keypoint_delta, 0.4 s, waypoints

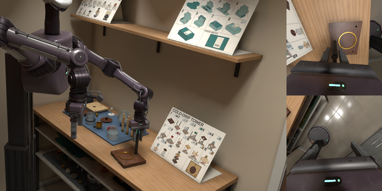R -205 581 1182, 0 100 0, -2 0 -100, 110. L 53 876 1719, 0 100 0, -93 0 -38, 29. Base. Camera 997, 3 33 94, 100 -10 0

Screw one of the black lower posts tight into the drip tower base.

R500500500500500500500500500 L500500500530500472470500528 B500500500
